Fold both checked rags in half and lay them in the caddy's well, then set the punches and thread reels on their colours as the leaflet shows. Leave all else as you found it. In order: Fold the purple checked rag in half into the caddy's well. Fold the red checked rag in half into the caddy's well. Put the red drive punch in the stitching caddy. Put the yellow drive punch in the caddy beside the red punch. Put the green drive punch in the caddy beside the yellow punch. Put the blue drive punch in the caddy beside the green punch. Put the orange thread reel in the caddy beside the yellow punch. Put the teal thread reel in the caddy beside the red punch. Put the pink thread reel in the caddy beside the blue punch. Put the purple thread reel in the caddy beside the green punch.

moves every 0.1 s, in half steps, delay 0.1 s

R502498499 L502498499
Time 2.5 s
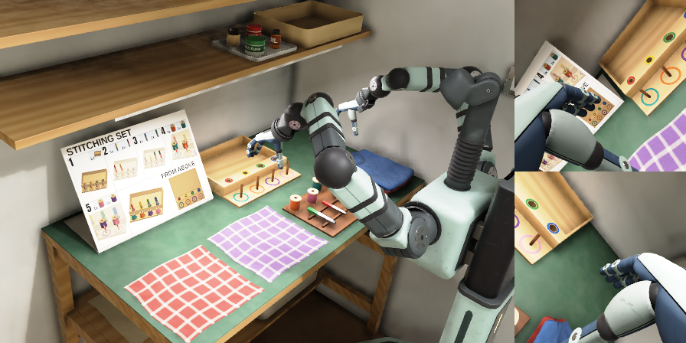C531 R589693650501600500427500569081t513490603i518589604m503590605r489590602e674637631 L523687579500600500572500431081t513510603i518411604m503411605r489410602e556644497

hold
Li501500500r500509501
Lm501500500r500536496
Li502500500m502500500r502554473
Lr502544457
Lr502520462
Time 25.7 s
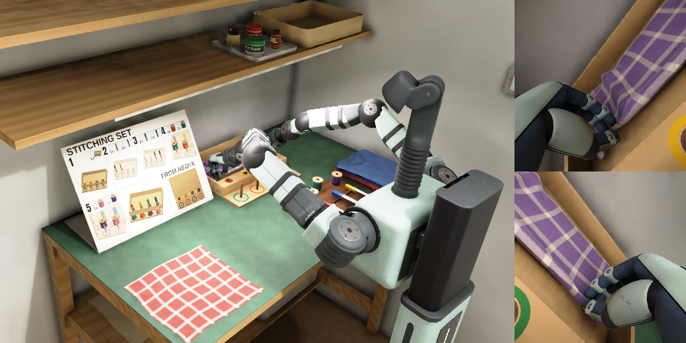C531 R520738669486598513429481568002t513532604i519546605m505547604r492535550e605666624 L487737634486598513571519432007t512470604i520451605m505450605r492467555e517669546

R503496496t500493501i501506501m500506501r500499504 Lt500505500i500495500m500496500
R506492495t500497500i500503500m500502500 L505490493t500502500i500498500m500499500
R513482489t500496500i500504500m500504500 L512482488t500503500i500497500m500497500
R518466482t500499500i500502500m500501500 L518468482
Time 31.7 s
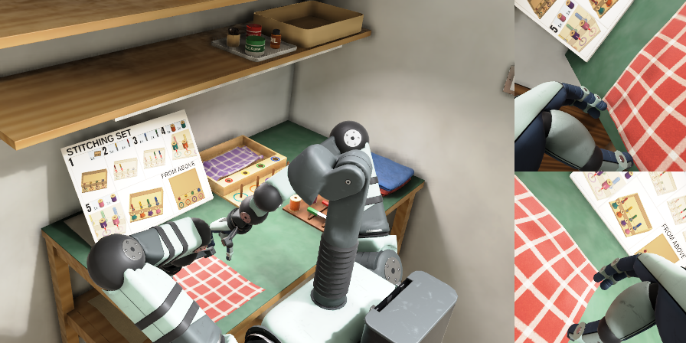C531 R494727520500600500428500569055t512505605i520573606m506573605r492534555e564638517 L461727485500600500572500431055t512495605i520427605m505427605r492466556e456647415

R509554501 L508554503
R506540500 L504540500e488528526
R504528499 L502526499
R502516499 L501516497
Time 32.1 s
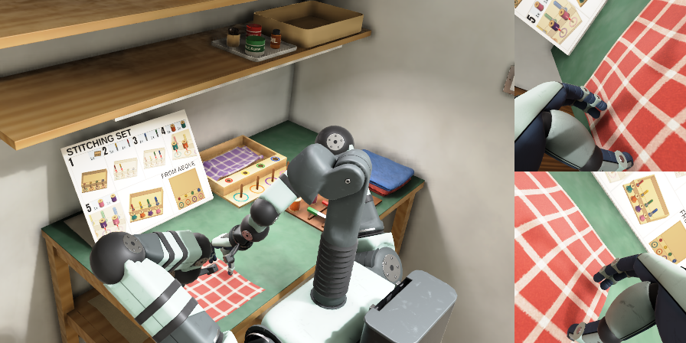C531 R496740520500600500428500570055t512505605i520573606m506573605r492534555e558643520 L463740486500600500572500430055t512495605i520427605m505427605r492466556e454652422

R502506499
L503504497
hold
hold
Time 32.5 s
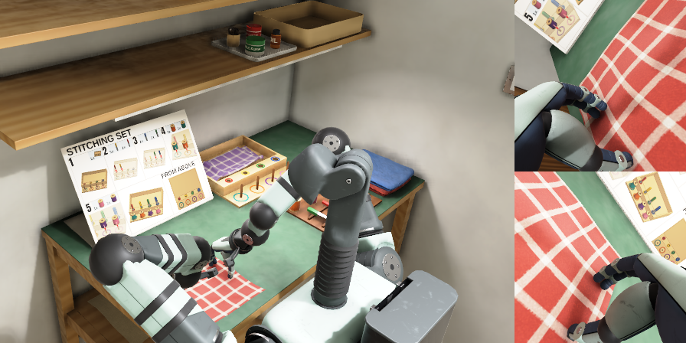C531 R496742520500600500428500570055t512505604i520573606m505573605r492534555e556644521 L463741486500600500572500430055t512494604i520427605m506426605r492466556e454654423

Rm499501500 Lt500501500m500499500
Rt500502500i500499500m500499500 L501502497t500498500i500502500m500501500
Rt500506500i500496500m500495500 Lt500494500i500505500m500505500
Rt500509500i500492500m500491500 Lt500491500i500509500m500509500
Rt500512500i500489500m500488500 Lt500488500i500511500m500512500
Rt500512500i500489500m500488500 Lt500488500i500512500m500512500
Rt501511500i500489500m500488500 Lt500489500i500511500m500511500
R500502500t501510500i500494500m500496500 Lt500489500i500506500m500505500
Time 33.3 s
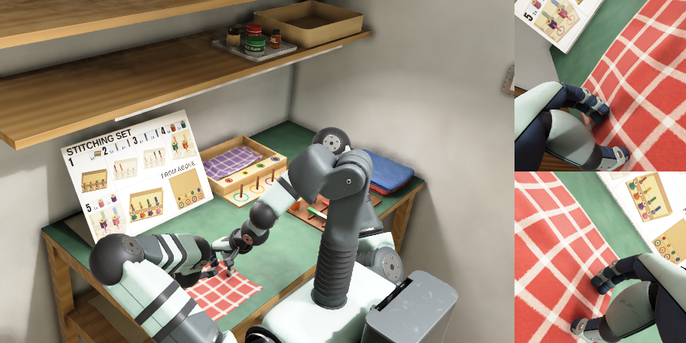C531 R496742520500600500428500570039t512512605i520564606m506563605r492534555e556644521 L463741486500600500572500430038t512488605i520436606m506437605r492466556e454654423

Rt501504499i500495499m500498500 L500504500t500496499i500506499m500504500
Rt501517495i499488497m499492497r500500499 Li499504499m500501500
R502502499500502500500t503533487i498480494m499483493r500500498 Lt502481495i498511497m499508497r500500499
Rt505541479i497477491m499479490r500500497 Lt504465487i497518494m499515493r500500497
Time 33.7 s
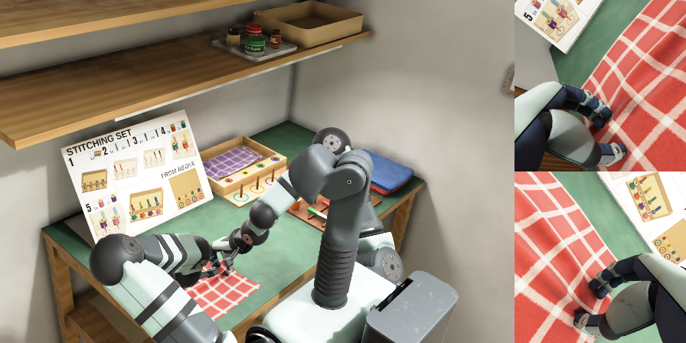C531 R496742520500600500428500570024t513519604i520557605m505556605r492534555e556644521 L463741486500600500572500430029t512484605i520441605m506444605r492466556e454654423

R501500497500500500500t504528485m499485493 Lt506458478i497523491m499519490
Rt502511496i498490497m500493499r500500498 Lt504474486i498516494m499513494
Rt499480508i501510503m501515507r500500503 Lt502485493i499511497m499507498r500500498
Lt501492497i500508498m500504500r500500498
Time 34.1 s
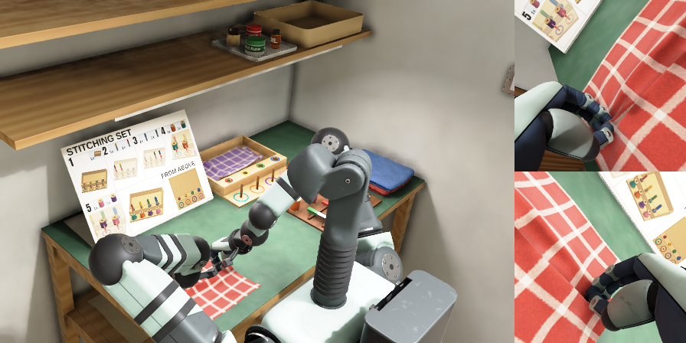C531 R496742520500600500429500570000t515542597i519546603m506540599r492534552e556644521 L463742486500600500572500430000t514461599i518452603m504455600r492466553e454654423

Ri501510502 Lt501498500i501506499m502501501r500500498
Rt499487503i501507501 Lt500502502i501504500m501499502r500500498
R502498499t500490502i500503501m500503501 L502500499t499504502r500500498
Rt500493501m500503501 L502500499t499502501m500500501r500500498
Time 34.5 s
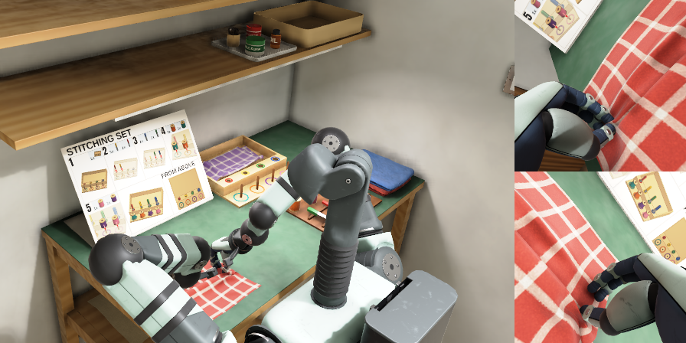C531 R496742520500600500429500570016t513525604i520555605m506554605r492534555e556644521 L463741486500600500572500430000t515463600i519452604m505455602r492466551e454654423

R500500500i500499500 Lt499500500i500504499m500502500r500499498
Rt500496500
Lr500499499
Lt500499500r500499499
Rt500498500 Lt499500501i500501500m500500501
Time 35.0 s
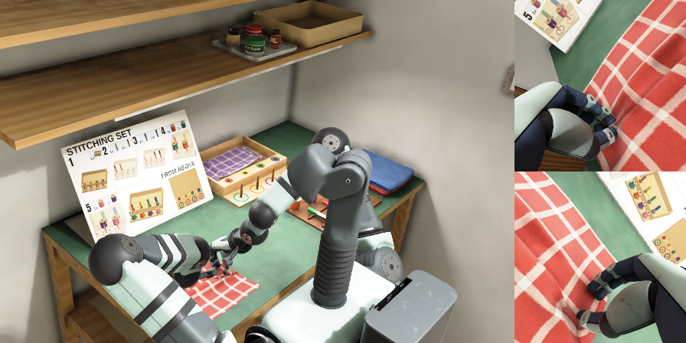C531 R496742521500600500429500570022t513521604i520556605m505555605r492534555e556644521 L463741486500600500572500430000t514466602i520454604m505456603r492465548e454654423

R502502495t500499501 Lt499502501m501499501r500499500
R502504493 Lt499503501r500500501
R502504493t500499501 Lr500501502
Rm499501500 Lt500502501r500501503
Rt501498500 Lt500502501i500500501r500501503
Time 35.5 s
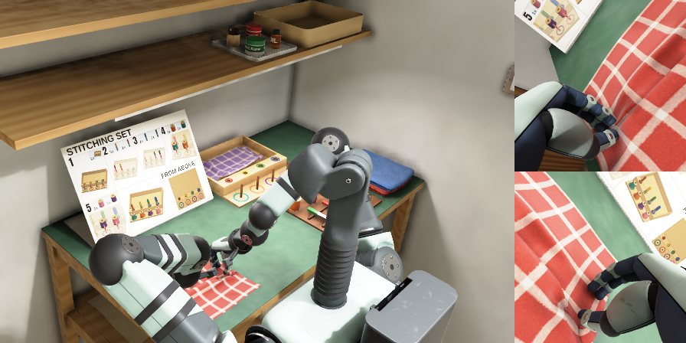C531 R496742520500600500429500570021t512522605i520556605m505556605r492534555e556643520 L463741486500600500572500430001t513468603i520455604m506455604r492465548e454654423

Lm500499501r500500503
Rt502498500
Rm501500500 Lr500500502
hold
Rt503499501m501499500
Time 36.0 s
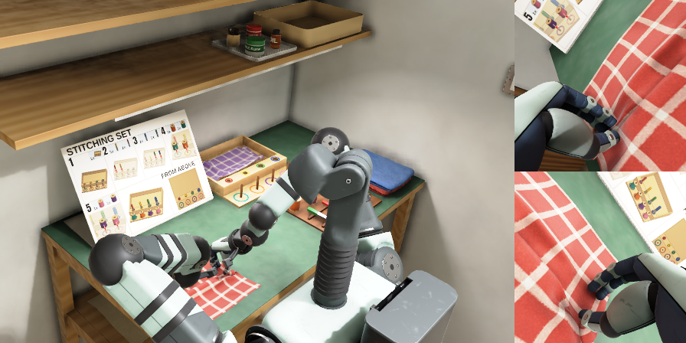C531 R496742520500600500429500570021t511523604i520556605m505557605r492534555e556643520 L463741486500600500572500430002t513470604i520455605m506455605r492466553e454654423

Lr500501501
hold
Ri500499500
Rt504498500
hold
hold
Rm499499501
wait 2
Rt502499501
hold
Rt501500500
hold
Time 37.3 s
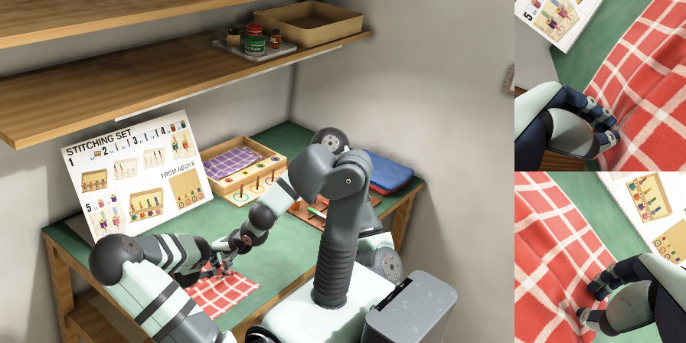C531 R496742520500600500429500570020t514523605i520555605m505555605r492534555e556643520 L463741486500600500572500430002t513470604i520455605m506455605r492466554e454654423

Rt500499500
Rm501500500
hold
Rt499500500
hold
hold
Rt498500500
hold
Rm500501500
Rt497500500
hold
Ri500501500
hold
hold
Rt497499500
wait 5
Rt497499500
Rm500499500
hold
hold
Rt496499500
hold
hold
hold
Rm500500501
hold
hold
Rt499498500
R504502499m500501500 L501500497
R504500499t500499500 L500500496t500499500i500501500m500501500
Rt501499501 Lt500494499i499503499m499503499
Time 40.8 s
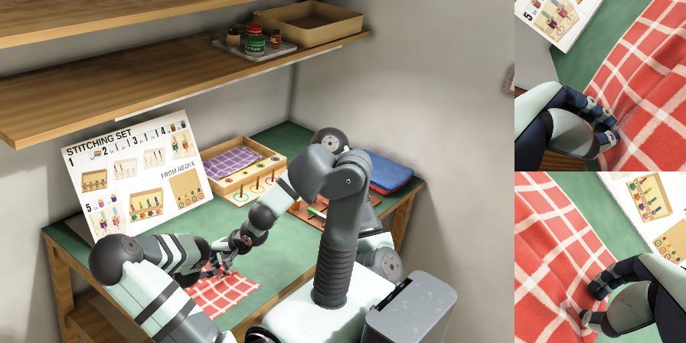C531 R495742520500600500429500570020t510523604i520556605m505555605r492534555e555643520 L463741486500600500572500430002t513470604i520455605m506455605r492466554e454654423

Lt501490497i499505498m499505498r500500498
Rt501498501 Lt501489496i499506497m499506497
Li499506498r500500498
Rt502498500 Lr500500498
Lr500500498
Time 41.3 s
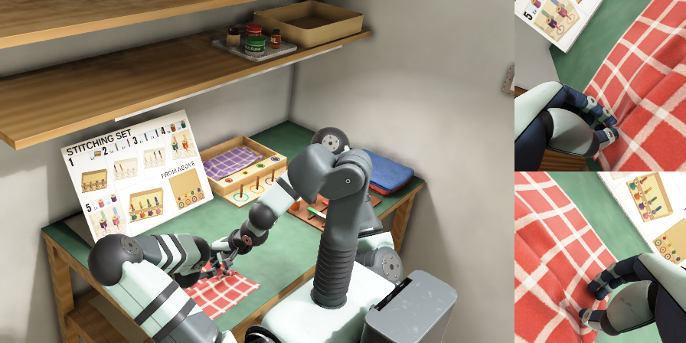C531 R496741520500600500429500570020t511524605i520556605m505556605r492534555e556643520 L462741486500600500572500430000t513466603i520456605m504457604r492466552e453654423

Rm500501501 Lr500500498
Lr500500498
Lr500499498
Rt501498500
Lr500499499
Lr500499499
hold
Lr500499499
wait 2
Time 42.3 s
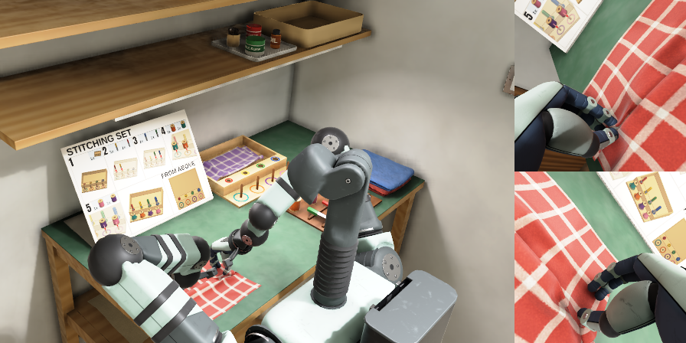C531 R496741520500600500429500570020t513523604i520556605m505556605r492534555e556643520 L462741486500600500572500430000t513466603i520456605m504457604r492464547e453654423

Rt500498501m500501500
hold
hold
hold
hold
hold
Rt500498500
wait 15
Rt499498501
Rm499500501
hold
hold
Rt500498500
Rm500501500
hold
Rm501501500
hold
hold
hold
R502500499m500501500
R502496499t500498500 L501496497
R502488499 L503488497
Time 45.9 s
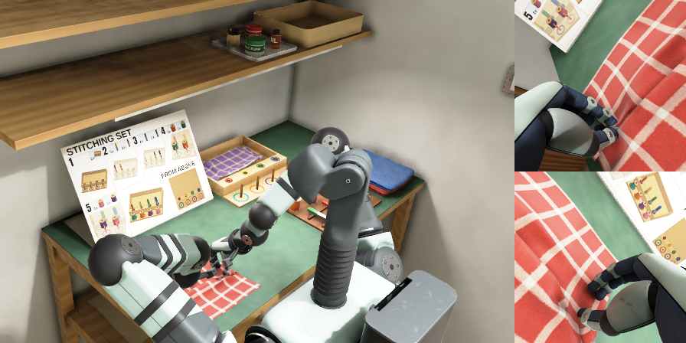C531 R496741520500600500429500570020t513523605i520556605m505556605r492534555e556643520 L462741486500600500572500430000t513466603i520456605m504457604r492464547e453654423

R501472497t500499500 L504472499
R501458497t500501500m500499500 L503458501
R501454497 L502452499
R499458498 L502456499
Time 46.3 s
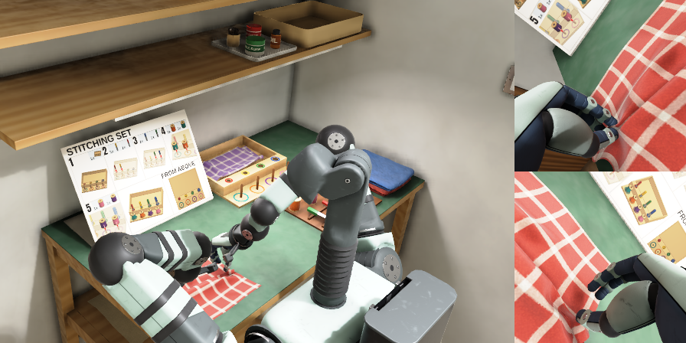C531 R496736520500600500429500570022t513522605i520556605m505556605r492534555e559640519 L463736485500600500572500430000t513466603i520456605m504457604r492464547e455650420

R499474498 L502474499
L502492499
R502498499
hold
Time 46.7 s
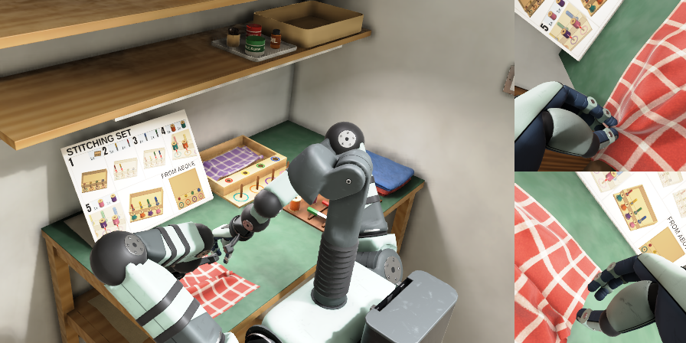C531 R495731520500600500429500570020t513523605i520556605m505555605r492534555e563638517 L463730485500600500572500430000t513466603i520456605m504457604r492464547e456648417

hold
hold
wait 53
R498500501t500504500i500497500m500497500
R496500501t500506500i500495500m500495500
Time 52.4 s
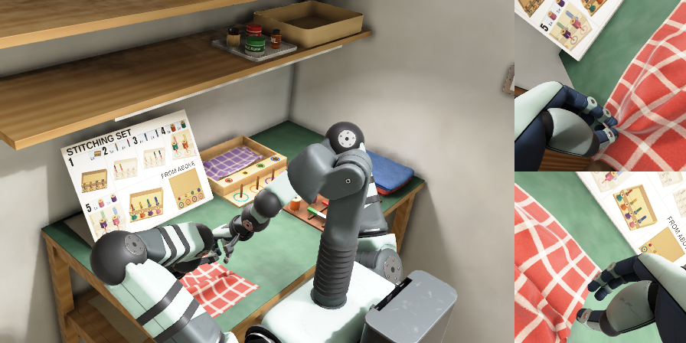C531 R495731520500600500429500570020t513523605i520556605m505555605r492534555e563638517 L463730485500600500572500430000t513466603i520456605m504457604r492464547e456648418

R494502502i500495500m500495500
R493502503i500499500m500499500
R491502505t500499500m500501500
R491504505
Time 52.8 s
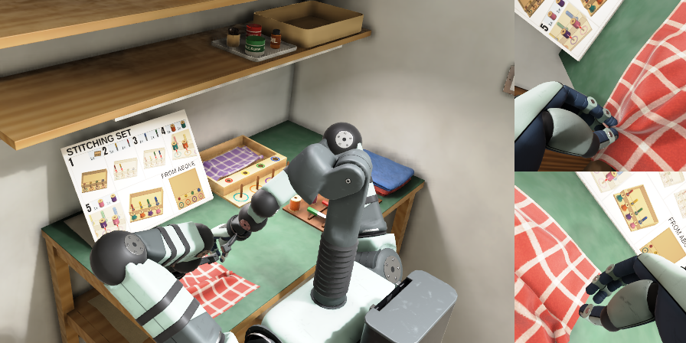C531 R494731521500600500429500570011t513528605i520552605m505551605r492534555e562638518 L463730485500600500572500430000t513466603i520456605m504457604r492464547e456648418

R491504504t500496500i500503500m500503500
R491502504t500499500i500501500m500501500
R491502505t500496500i500503500m500504500
R491502505t500499500i500501500m500501500
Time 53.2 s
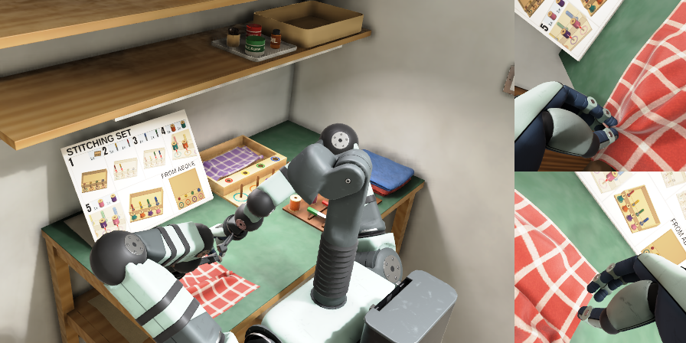C531 R491732522500600500429500570016t513525605i520554605m505553605r492534555e560640518 L463730485500600500572500430000t513466603i520456605m504457604r492464547e456648418

R491502505t500496500i500504500m500504500
R493502503t500499500i500501500m500501500
R493502503t500496500i500503500m500504500
R491502505t500499500i500501500m500501500
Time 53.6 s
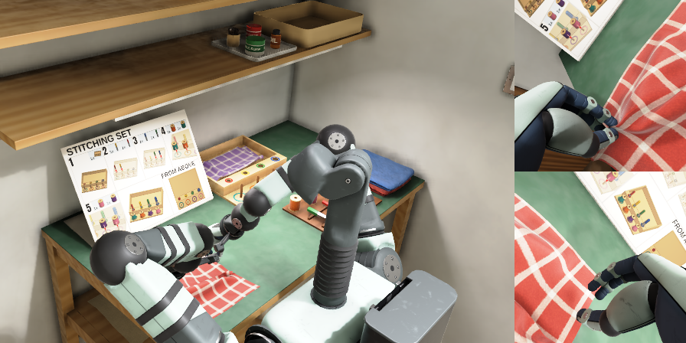C531 R489733523500600500429500570021t513523605i520557605m505557605r492534555e558640518 L463730485500600500572500430000t513466603i520456605m504457604r492464547e456648418

R491504505t500496500i500504500m500504500
R491504504t500499500i500501500m500501500
R491502504t500496500i500503500m500503500
R493502505t500499500i500501500m500500499
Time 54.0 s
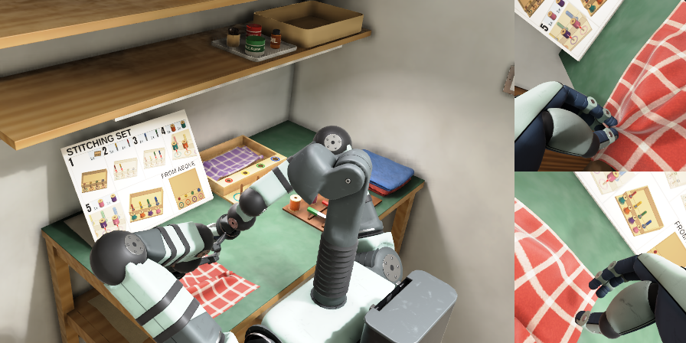C531 R487734524500600500429500570027t512520605i520559605m505560605r492534555e556642519 L463730485500600500572500430000t513466603i520456605m504457604r492464547e456648418

R493502505t500496500i500504500m500503500
R491502505t500499500i500501500m500501500
R491504504t500496500i500503500m500504500
R493506503t500499500i500501500m500501500
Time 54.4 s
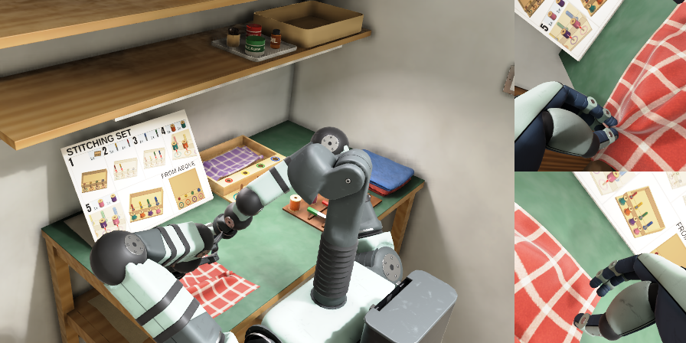C531 R485735526500600500429500570032t512517605i520562605m506562605r492534555e555643519 L463730485500600500572500430000t513466603i520456605m504457604r492464547e456647418

R494514502t500496500i500504500m500504500
R498524501t500493500i500506500m500506500
R501530502t500490500i500509500m500510500
R499528503i500508500
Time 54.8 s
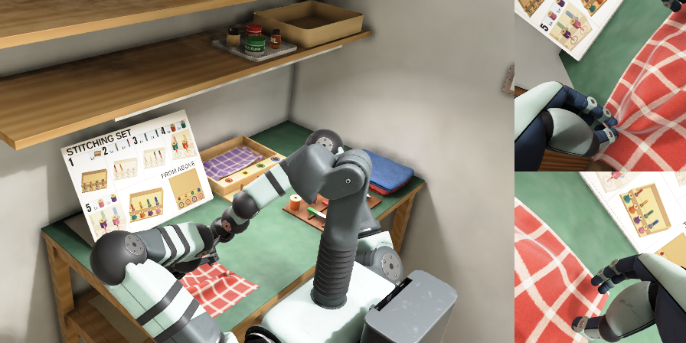C531 R484739526500600500429500570043t512512605i520567605m506567605r492534555e552645520 L463730485500600500572500430000t513466603i520456605m504457604r492464547e456648418

R495516508
R489504517i500502500e497516514
R485502523
R485500523m500503501
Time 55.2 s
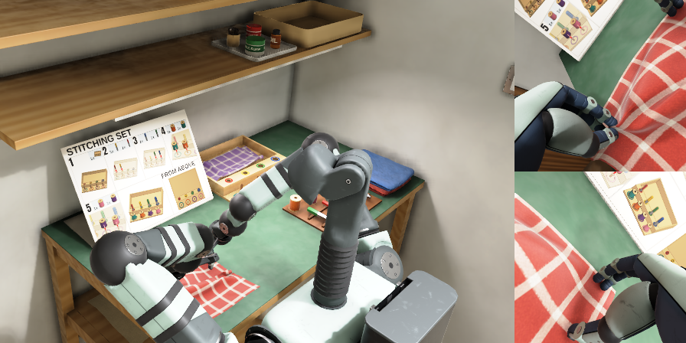C531 R482742529500600500429500570053t512505605i520571605m505572605r492534555e551648522 L463730485500600500572500430000t513466603i520456605m504457604r492464547e456647418

R485500523i500503500
R488496519i500504500
R497480510
R509462495i500501500
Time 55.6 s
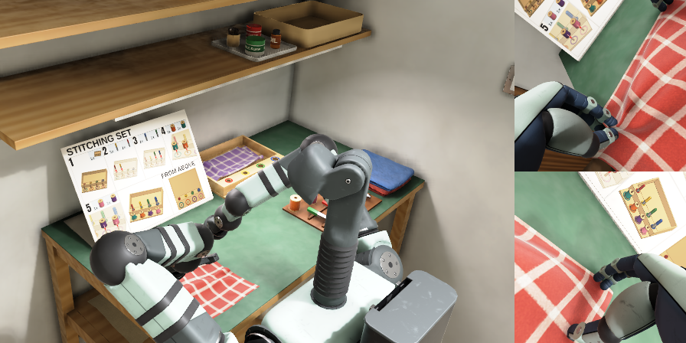C531 R479741533500600500429500570056t512505605i520574606m506574606r492534555e550649523 L463730485500600500572500430000t513466603i520456605m504457604r492464547e456648418

R527454477i500499500
R541460467m500499500
R538472471
R528482479
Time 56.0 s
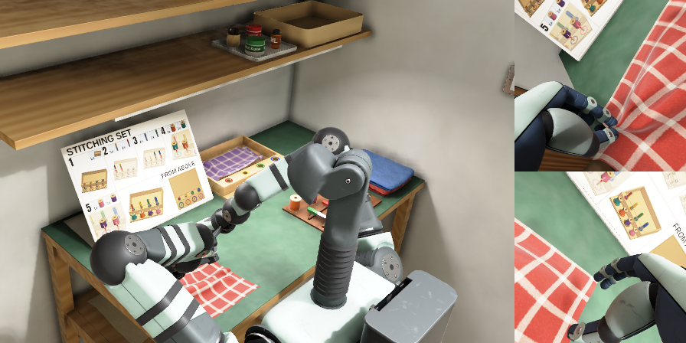C531 R485733529500600500429500570056t512505605i520574606m506574606r492534555e556643521 L463730485500600500572500430000t513466603i520456605m504457604r492464547e456647417

R515492488
R504496494
R501498497
hold
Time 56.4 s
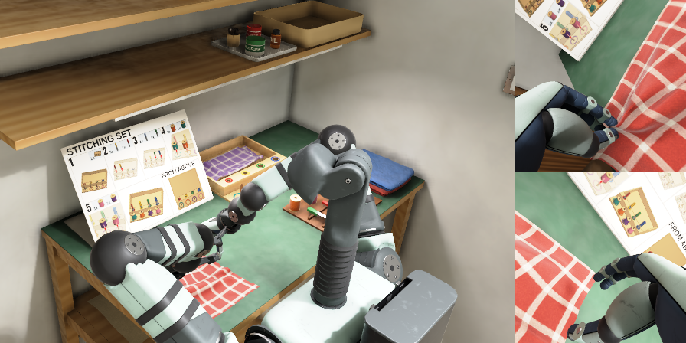C531 R487731527500600500429500570056t512505605i520574606m506574606r492534555e559641519 L463730485500600500572500430000t513466603i520456605m504457604r492464547e456648417

R503500497
R505506492 L500502500
R508514482 L500508500
R511526472 L499516498
R513532467 L499522498
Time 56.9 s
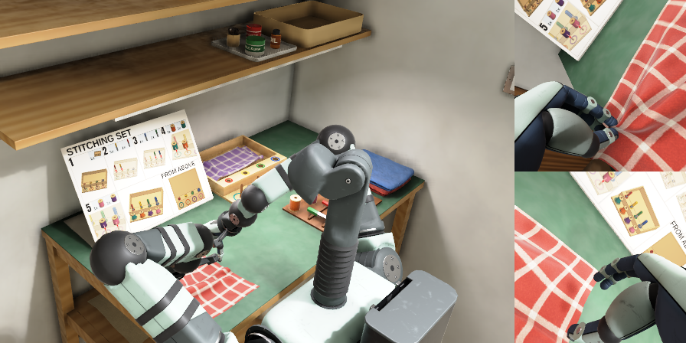C531 R488733525500600500429500570056t512505605i520574606m506574606r492534555e558641519 L463731486500600500572500430000t513466603i520456605m504457604r492464547e456648418

R510532477 L499524498
R506532489 L502522499
R503526497 L502518499
R502516499 L502512499
